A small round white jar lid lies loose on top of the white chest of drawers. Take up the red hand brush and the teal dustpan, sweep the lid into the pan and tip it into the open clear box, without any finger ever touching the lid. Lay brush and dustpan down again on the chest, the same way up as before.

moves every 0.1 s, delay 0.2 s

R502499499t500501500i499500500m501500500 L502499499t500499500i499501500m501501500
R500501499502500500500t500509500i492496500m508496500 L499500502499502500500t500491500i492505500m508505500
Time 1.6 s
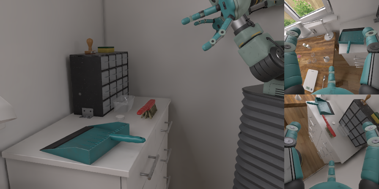C514 R583493545425550456455510588142t500418647i571541647m429541647e690445545 L534488407409540497493493600142t500582647i571459647m429459647e565447472

R498505498505499500500t500512500i490494500m510494500 L495502505498505499500t500488500i490506500m510506500
R493511495511498501500t500511500i491494500m509494500 L487506513496512497500t500489500i490505500m510505500
R489518493517496502500t500507499i491495499m509495499 L478511520494518496500t500492500i490505500m510505500
R485524491524494503500t500506500i491495500m509495500 L470514527491525495500t500494500i490506500m510506500
R484528490530492503500t500505500i491495500m509495500 L465516531488530495500t500495500i491506500m509506500
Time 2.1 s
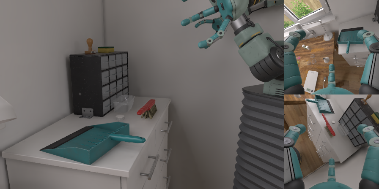C514 R582495545426552458454506588124t500430647i561535647m439535647e689445545 L532489409409541500498495600124t500570647i561465647m439465647e565447472

R484529490533490504500t500506500i490494500m510494500 L464513533484533496500t500495500i491506500m509506500
R486528491534488505500t500507500i490494500m510494500 L466510533481533498500t500493500i490506500m510506500
R488525492533486506500t500508500i490494500m510494500 L470505531479533502500t500492500i496502500m504502500
R490523494533485506500t500508500i490494500m510494500 L474502530478532505500t500491500i496502500m504502500
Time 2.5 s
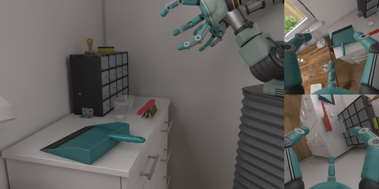C514 R576504542427561469447478582102t500437647i550529647m450529647e683444541 L521495419415548522529507596102t500563647i549472647m451472647e565447472

R492521495533484506500t500508500i496498500m504498500 L477500529477531507500t500491500i497501500m503501500e507498503
R493519496532483506500t500508500i496498500m504498500 L479499529476531509500t500500499i494503500m506503500
R494518496532482505500t500509500 L480499528476530510500t500489499i480512496m520512496
R494516497531482505500t500503500i493496499m507496499 L481499528476530511500t500496499i496503499m504503499
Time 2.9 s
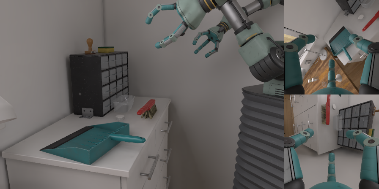C514 R572513541427565481438447558079t500448647i539522647m461522647e679444540 L512497430425554539560530574085t500552647i543475647m457475647e566447473

R495516498531481505500t500513497i480488494m520488494 L482500529477530512500t500498500i505497500m495497500
R496515498531481504500t500504499i496497499m504497499 L484501529477530513500
R497514499531481504500t500501500i506503501m494504501 L485502530478530514500
R498513500531480503500 L487502530478530514500
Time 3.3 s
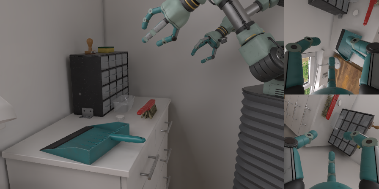C514 R570519540426566489433429521059t500457646i530517645m470517645e675446540 L505497440434558548575554538069t500546646i535480646m465480646e568447475

R499512501530480503500i507504501m493504501 L488503530478530514500
R500512501530479503500 L489504531479531515500e503500505
R500512502530480502500 L490506531479531515500e503500505
R500512503531479502500 L491507531480531515500e502500504
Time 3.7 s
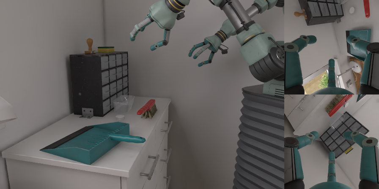C514 R568524540425566496436426480066t500458646i535520646m465521646e672446539 L500499450443562554572570496079t500548646i541476646m459476646e569447476

R501512503531479502500 L493509531480531516500
R502511503530479501500 L494510531481531516500
R502511504530479501500 L495512531481531516500
R503511505530479500500 L496513532481531516500
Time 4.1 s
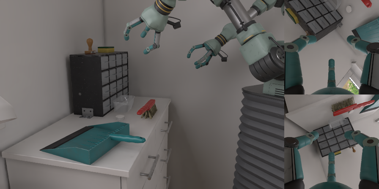C514 R568528541424565501447439441068t500458646i536521646m464521646e669447538 L496502461452566558550575456079t500548646i541476646m459476646e570446477

R503511505530479500500 L497515531482532515500
R503511505530479499500 L498517531482532515500
R504511505530479499500e485501485 L499519530483533515500e497505506
R505511506531479499500e484501484 L500521530483533515500e498505507
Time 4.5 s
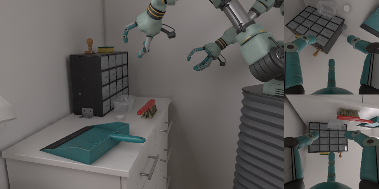C514 R568532543423564504465464413068t500458646i536521646m464521646e666447536 L494506471461571559516568428079t500548646i541476646m459476646e570448480

R505511506530479499500e486502488 L502522529484534515500e497506507
R505511506530479498500e489504496 L503524528485534514500e496508509
R506512507530480497500e491506501 L505526528485534514500e494509510
R506512508530480497500e491506503 L506528527485534513500
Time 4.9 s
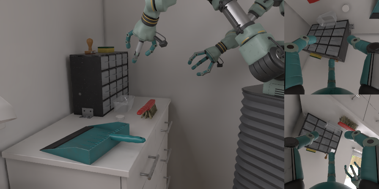C514 R569536545422563507488497401068t500458646i536521646m464521646e662447531 L494514481471577557476552418079t500548646i541476646m459476646e570449482

R506512508530480497500e492507505 L507530526486535513500
R506511507530479497500e494508508 L508532525487535512500
R507512507531479496500e497509513 L509535523488536511500
R508512507531479496500e498509516 L511536522488536511500
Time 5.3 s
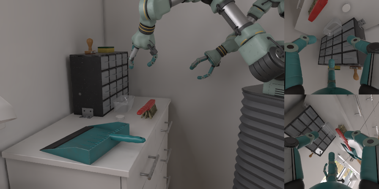C514 R570541548422562510512531406068t500458646i536521646m464521646e659449531 L496524490481583553438532428079t500548646i541476646m459476646e568451485

R508512508531479495500e499510517 L512538520488537510500
R508512508530479495500e499510517 L514539519489537510500
R508512508530479494500e499511517 L515541517490538509500
R508512507530478494500e499511517 L516542516491538508500
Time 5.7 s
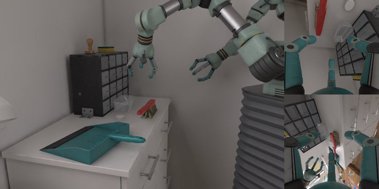C514 R572545550422562513534559427068t500458646i536521646m464521646e659451535 L499536498491588547411514457079t500548646i541476646m459476646e566455488

R508512506529479494500e499511516 L516541514492536506500
R508510506526481495500e500510515 L516538511493533505500
R507508505521485496500e500509512 L514531508495527504500
R505505504515489497500e500507510 L511522506496520503500
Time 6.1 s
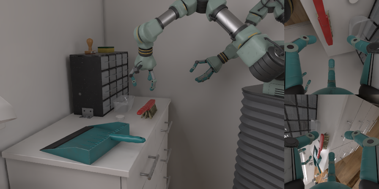C514 R574549553423562515553575461068t500458646i536521646m464521646e659454540 L503551503501592538400503497079t500548646i541476646m459476646e563459491

R504503501509494498500e499506507 L507512503498512502500
R503501500505497499500e498504505 L504505501
R502500499502499500500
hold
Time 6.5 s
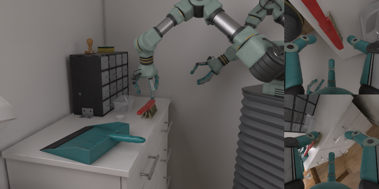C514 R575552555423562517560578485068t500458646i536521646m464521646e659456543 L507560506507594532403500524079t500548646i541476646m459476646e560463493

hold
hold
hold
hold
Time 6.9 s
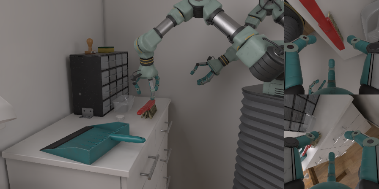C514 R576552555423562517560579487068t500458646i536521646m464521646e659456543 L507560506508594532403499525079t500548646i541476646m459476646e560463493

R502497499 L503497499
R503497499
R503497499 L503497499
hold
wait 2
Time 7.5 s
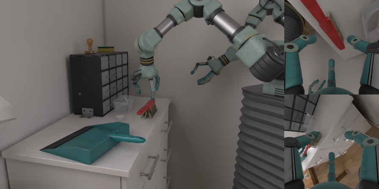C514 R576552555423562517560579487068t500458646i536521646m464521646e659456543 L508560506508594532403499525079t500548646i541476646m459476646e560463493

L502503502
L503509504
L504518507
L504524509e496522517
L504526510e497527522
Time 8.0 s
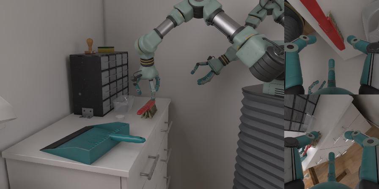C514 R576552555423562517560579487068t500458646i536521646m464521646e659455543 L508562506508594532403499525079t500548646i541476646m459476646e560463493

L504526510e498527523
L503522508e498526521
L503519507e499525520
L503514505e500521516
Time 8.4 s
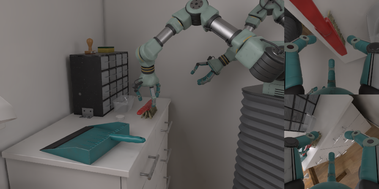C514 R576552555423562517560579487068t500458646i536521646m464521646e659456543 L509571510508594532403499525079t500548646i541476646m459476646e559470499

L502510504
hold
hold
hold
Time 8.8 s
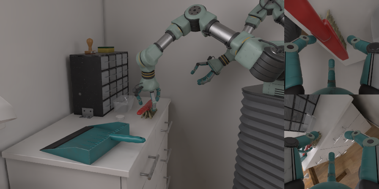C514 R576552555423562517560579487068t500458646i536521646m464521646e659456543 L509576512508594532403499525079t500548646i541476646m459476646e559476504

L502499499t500496500i496502500m504502500
Lt500488500i490506500m510506500
Lt500488500i490506500m510506500
Lt500488500i490506500m510506500
Lt500488500i490506500m510506500
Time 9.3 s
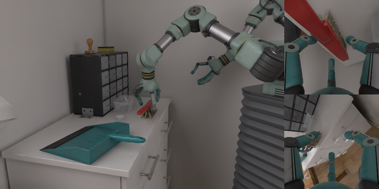C514 R576552555423562517560579487068t500458646i536521646m464521646e659456543 L509576512508594532403499525070t500543647i537478646m463478646e559477504

Lt500495500i496502500m504502500
Lt500498499i496503499m503502499
Lt500493497i491507496m509506496
Lt500488495i486510494m514509494
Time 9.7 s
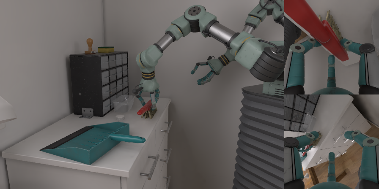C514 R576552555423562517560579487068t500458646i536521646m464521646e659456543 L509576512508594532403499525048t500532647i528483647m472483647e559477504

Li489509494m511508495
Lt500484495i490510495m510509496
Li492510496m507509497
Li493511497m506510497
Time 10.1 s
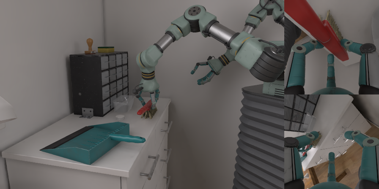C514 R576552555423562517560579487068t500458646i536521646m464521646e659456543 L509577512508594532403499525039t500532646i521485644m479485644e559477504

Lt500485495m505511497
hold
L501496500i494512496m505512497
L501491500
L499484497500499500500i495513496m504512497
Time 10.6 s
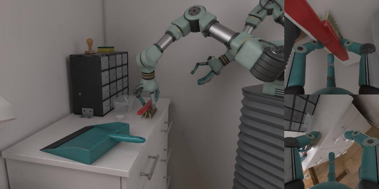C514 R576552555423562517560579487068t500458646i536521646m464521646e659456543 L509576512508594532403499525039t500531646i521485645m479485645e559477504

L496477491500497500500
L489475480499492500500
L480477467499487500500i496512497m502511497
L472482456499482500500
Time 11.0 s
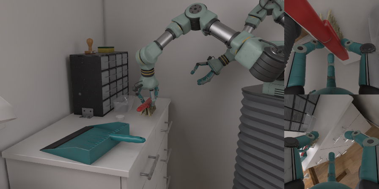C514 R576552555423562517560579487068t500458646i536521646m464521646e659456543 L508572510507594532403500523039t500532647i521486645m480486645e560475503

L467487449499479500500
L464491449499478500500i497513496m501512497
L461494455498477500500
L459497466498477500500
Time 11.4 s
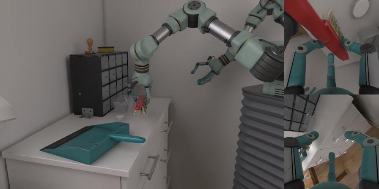C514 R576552555423562517560579487068t500458646i536521646m464521646e659456543 L499567496501595532400500504039t500532647i521486646m480486645e555473498

L456501478498477501500
L455503487499477501500e477530496
L455505492499477501500e477533497
L460504495499480500500e480530496
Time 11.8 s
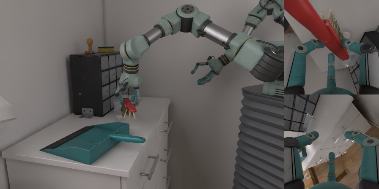C514 R576552555423562517560579487068t500458646i536521646m464521646e659456543 L484567485493595529403500478039t500533647i522487645m480487645e547478493

L469503496499485500500
L481501497499490501500
hold
hold
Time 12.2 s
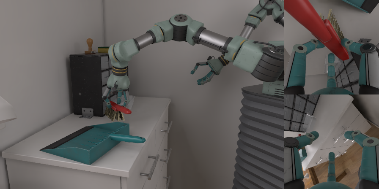C514 R576552555423562517560579487068t500458646i536521646m464521646e659456543 L471569484488596526410500457039t500533647i522487645m480487645e541487492

hold
L501497500
hold
hold
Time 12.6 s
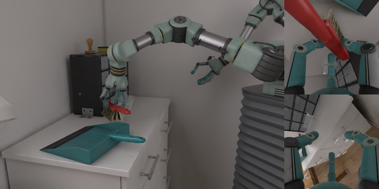C514 R576552555423562517560579487068t500458646i536521646m464521646e659455543 L469569483486596525411499454039t500533647i522487645m480487645e540489492

L502500500
L502503500501500499500
L502508500t500483494m500511498
L502511500502501499500
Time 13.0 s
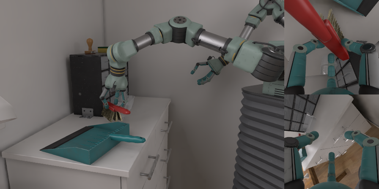C514 R576552555423562517560579487068t500458646i536521646m464521646e659456543 L469570484486596525411499454039t500533647i522487645m480487645e540489492

L505511502502503499500
L509508505502505499500
L516503508501508499500
L523500511500510500500
